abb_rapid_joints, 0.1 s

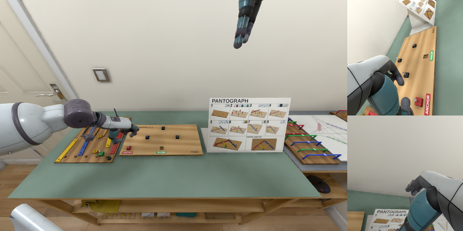R joints 138 29 -74 101 77 -105 74, 689 -14 528, 0 0 -100, 99 -11 0, 119, tips 21 -14 152, 30 130 154, 6 130 155. L joints 137 101 -123 134 72 -48 4, 492 400 90, 4 7 -100, -85 53 0, 19, tips 24 -31 133, 26 -86 135, 9 -55 92. Torso joints 454. Base. Camera 209 30 572, 72 27 -63, 35 -94 0
T_ROB_R: MoveAbsJ [137.6,29.3,-73.9,101.4,77.3,-104.5,73.9], vmax, fine, tool0;
T_ROB_R: g_MoveTo 119.0;
T_ROB_R: Set_thumb [21.3,-13.6,151.9];
T_ROB_R: Set_index [29.9,129.6,153.6];
T_ROB_R: Set_middle [5.8,130.3,154.5];
T_ROB_L: MoveAbsJ [137.1,101.1,-123.1,134.1,71.7,-47.5,4.1], vmax, fine, tool0;
T_ROB_L: g_MoveTo 19.3;
T_ROB_L: Set_thumb [24.1,-30.5,133.3];
T_ROB_L: Set_index [25.5,-85.7,134.9];
T_ROB_L: Set_middle [8.7,-54.7,92.5];
Set_torso [453.8];
Set_base [0.0,0.0,0.0];

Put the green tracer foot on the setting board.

T_ROB_R: Set_thumb [21.2,-13.5,151.9];
T_ROB_R: Set_index [30.0,129.5,153.6];
T_ROB_L: MoveAbsJ [135.4,106.4,-119.4,130.1,88.2,-49.9,-20.3], vmax, fine, tool0;
T_ROB_L: g_MoveTo 18.9;
T_ROB_L: Set_thumb [24.3,-30.8,132.9];
T_ROB_L: Set_index [25.4,-85.1,134.8];
T_ROB_L: Set_middle [8.8,-54.8,92.5];
Set_base [-0.1,0.0,0.0];
